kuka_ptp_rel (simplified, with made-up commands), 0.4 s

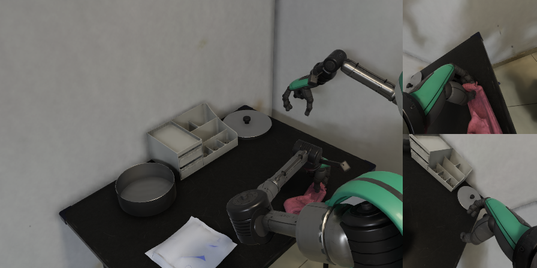R joints 67 27 -38 70 48 -74 3, 684 -188 910, -2 1 -100, 94 33 -2, 52, tips 15 13 124, 24 80 125, 6 80 125, -10 40 66, -21 39 59. L joints 70 17 -85 85 60 -50 5, 479 -107 754, -2 4 -100, -43 90 4, 10, tips 15 -34 124, 24 -59 126, 6 -58 126, -10 -40 66, -21 -39 59. Torso joints 219. Base. Camera -214 663 1679, 72 -38 -57, -51 -86 -7

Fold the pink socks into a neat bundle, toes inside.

L: PTP_REL {A1 -0.09, A2 0.80, A3 0.06, A4 0.93, A5 -0.10, A6 -0.08, A7 0.13}
L: GRIP(0.0)
L: SET_thumb({thumb_x -0.2, thumb_y -7.8, thumb_z -0.6})
L: SET_index({index_x 0.3, index_y 7.2, index_z -0.6})
L: SET_middle({middle_x 0.1, middle_y 7.4, middle_z -0.7})
